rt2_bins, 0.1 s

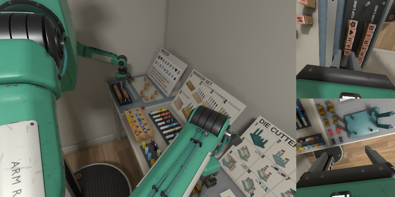R 404 -423 267, 0 0 -100, 0 -100 0, 110. L 389 461 56, -1 0 -100, -100 -4 1, 25. Base. Camera 187 -626 740, 28 76 -59, 94 -34 1

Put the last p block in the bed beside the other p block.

0 128 128 128 128 128 128 0 146 131 130 128 128 128 197 128 128 128
